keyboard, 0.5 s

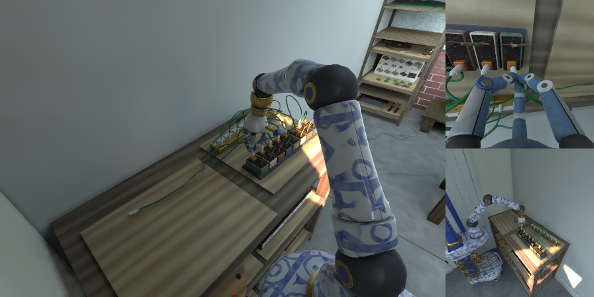R 90 576 716, -13 99 -4, -95 -14 -27, 1, tips 0 -13 147, 5 3 148, -6 2 149. Base. Camera 1537, -2 63 78, 100 3 0

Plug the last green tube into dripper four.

> f9 w3 i1 l2 x1 thumb 0 1 0
